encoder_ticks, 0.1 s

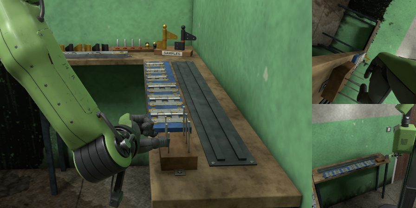R joints -34 41 40 78 -50, 189 -512 83, 92 -33 -23, 33 94 -4, 7, tips 17 31 106, 18 63 108, 6 44 74, -10 41 65. Torso joints 920. Base. Camera -326 -867 406, 75 54 -37, 58 -81 0
1657,2514,2500,2938,1476,7,17,31,106,18,63,108,6,44,74,-10,41,65,920,0,0,2048

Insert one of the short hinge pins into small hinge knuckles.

1689,2503,2477,2930,1481,7,17,31,106,18,63,108,6,44,74,-10,41,65,920,0,0,2048
